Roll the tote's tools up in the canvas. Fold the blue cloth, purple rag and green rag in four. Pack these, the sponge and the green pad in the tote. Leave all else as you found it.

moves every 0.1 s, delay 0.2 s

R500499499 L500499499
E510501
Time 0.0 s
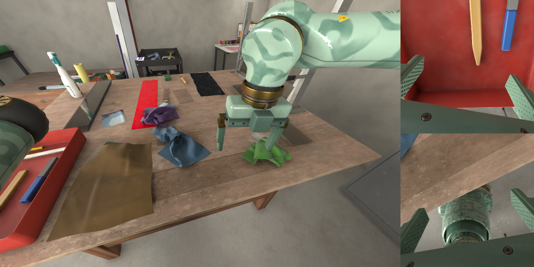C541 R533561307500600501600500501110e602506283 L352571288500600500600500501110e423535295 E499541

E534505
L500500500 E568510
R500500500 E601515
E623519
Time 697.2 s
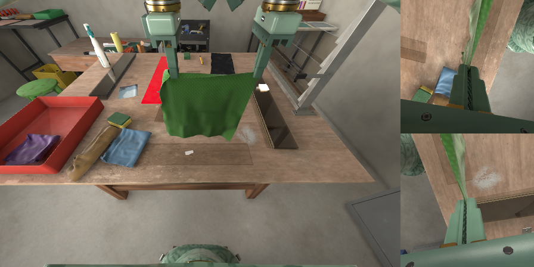C550 R543543335499600500499500600001e597509292 L489544335501600500500500400003e430501294 E500550

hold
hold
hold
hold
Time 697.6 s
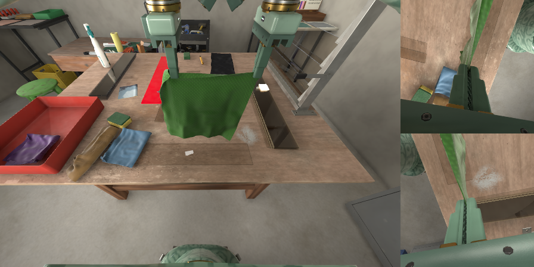C550 R543543335499600500499500600001e597509292 L489544335501600500500500400003e430501294 E500550

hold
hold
R503502504e498504503 L498502504
R503504508500500498500e496506504 L499504508
R504507514 L501507514500500502500
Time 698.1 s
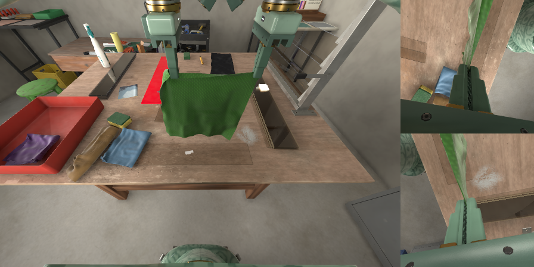C550 R543543335499600500499500600001e597509292 L489544335501600500500500400003e430501294 E500550

R505509518 L502509517
R505509520501500499500 L502509519
R504509520 L502509520501500501500
R504508519 L503508520
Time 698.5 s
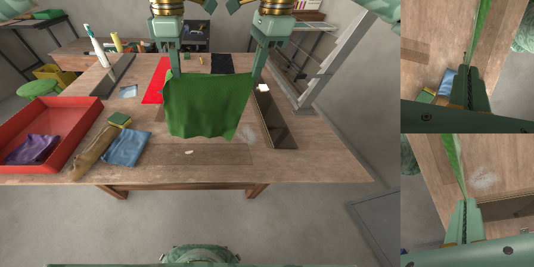C550 R544545341500600499499501600001e595512294 L490546340500600499500499400003e434503296 E500550

R504509519 L503509519
R504511518502501499500 L503511518502500501500
R503514515 L503514515
R502517509504500499500 L502517509504500501500
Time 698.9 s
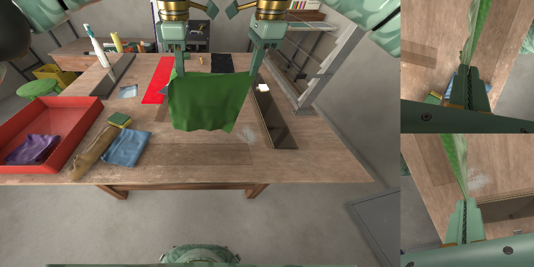C550 R545548349500600500499500600001e590515297 L491549348500600499500499400003e441507298 E500550

R501519502505500499500 L501519502505500501500
R501518493506500500500 L499518493506500500500
R500515487505500500500 L499515487505500500500
R501513483505500500500 L499512484505500500500
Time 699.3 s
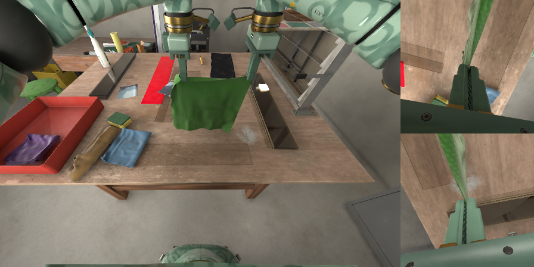C550 R546555353502600504500496600001e591520298 L492556352499600504500504400003e442511300 E500550

R501512482504500500500 L499511483505500500500
R501512482504499500500 L499512483504500500500e484499497
R501512483 L499512482503500500500e487498497
R501513483501500500500 L499512483
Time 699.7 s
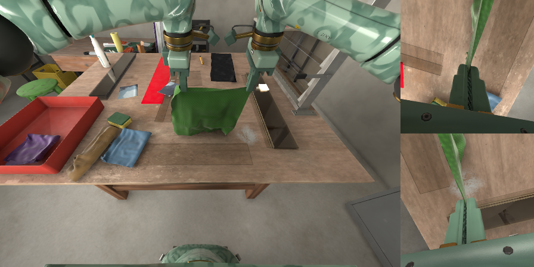C550 R546561347501599512500488599001e599525296 L492562346499599512500512401003e433512299 E500550

R501514483 L499513483
R501515483 L499514483
R501514483e509510496 L499514483
R501513482e507510497 L499514483
